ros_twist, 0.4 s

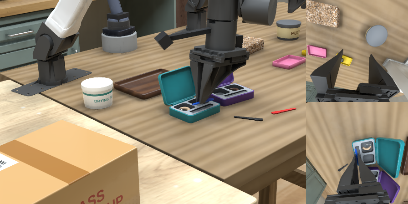R 468 -279 922, -1 -10 -99, -98 18 -1, 6. L 397 293 988, -11 -2 -99, 4 100 -2, 75. Camera 976 -1031 1273, -60 71 -37, 78 63 -3

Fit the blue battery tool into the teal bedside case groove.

right_twist: {linear: {x: -0.002, y: 0.001, z: -0.007}, angular: {x: 0.00, y: 0.02, z: 0.00}}
right_gripper: {position: 0.004}
left_twist: {linear: {x: 0.000, y: 0.000, z: 0.000}, angular: {x: 0.00, y: 0.00, z: 0.00}}
left_gripper: {position: 0.075}
